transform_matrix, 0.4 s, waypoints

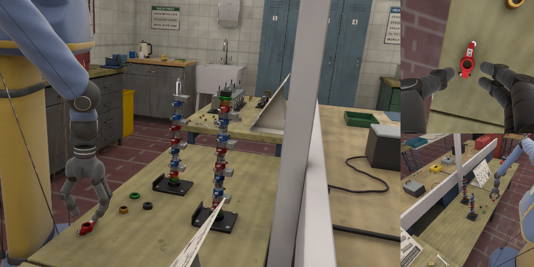R 346 -649 66, -1 0 -100, 100 -6 -1, 42, tips 0 -33 176, 15 31 178, -15 32 179. Base. Camera 650 -1614 602, 2 96 -28, 100 -1 6
matrix: 0.063 0.998 -0.008 0.346 0.998 -0.063 0.001 -0.649 0.001 -0.008 -1.000 0.066; gripper: 0.042; thumb: 0.000 -0.033 0.176; index: 0.015 0.031 0.178; middle: -0.015 0.032 0.179
base: 0.000 0.000 0.000

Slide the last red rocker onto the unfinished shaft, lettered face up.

matrix: 0.078 0.997 -0.005 0.345 0.997 -0.078 -0.002 -0.650 -0.002 -0.005 -1.000 0.026
